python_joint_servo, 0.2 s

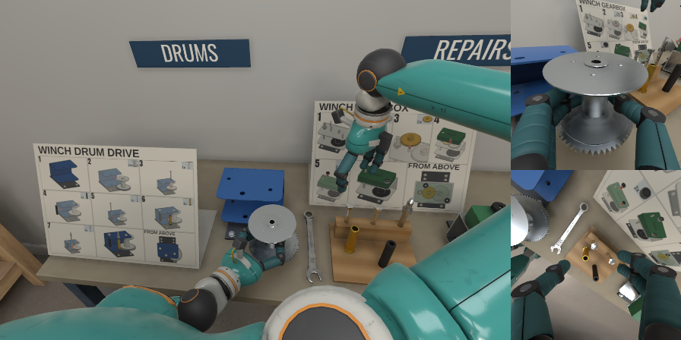R joints 101 101 -84 110 -78 84 -92, 422 -421 224, 8 -5 -100, 53 -84 8, 69, tips 0 -47 146, 12 39 147, -12 40 147. L joints 42 6 -69 105 -33 -52 149, 385 -228 91, 72 -67 -18, -68 -73 -1, 32, tips 0 24 144, 12 -26 146, -12 -25 146. Torso joints 463. Base. Camera -11 -182 648, 75 -4 -66, -10 -99 -6
right.servo_j([1.771, 1.764, -1.461, 1.918, -1.368, 1.464, -1.602])
right.gripper.move(0.069)
right.move_thumb(0.000, -0.047, 0.146)
right.move_index(0.012, 0.039, 0.147)
right.move_middle(-0.012, 0.040, 0.147)
left.servo_j([0.735, 0.103, -1.207, 1.828, -0.581, -0.906, 2.605])
left.gripper.move(0.032)
left.move_thumb(0.000, 0.024, 0.144)
left.move_index(0.012, -0.026, 0.146)
left.move_middle(-0.012, -0.025, 0.146)
torso.move(0.463)
base.move(0.000, 0.000, 0.000)

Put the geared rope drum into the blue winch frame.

right.servo_j([1.734, 1.739, -1.478, 1.884, -1.352, 1.445, -1.941])
right.gripper.move(0.063)
right.move_thumb(0.000, -0.043, 0.146)
right.move_index(0.012, 0.037, 0.147)
right.move_middle(-0.012, 0.039, 0.147)
left.servo_j([0.685, 0.102, -1.180, 1.801, -0.602, -0.842, 2.587])
left.gripper.move(0.017)
left.move_thumb(0.000, -0.013, 0.125)
left.move_index(0.012, 0.006, 0.133)
left.move_middle(-0.012, 0.007, 0.132)
torso.move(0.464)
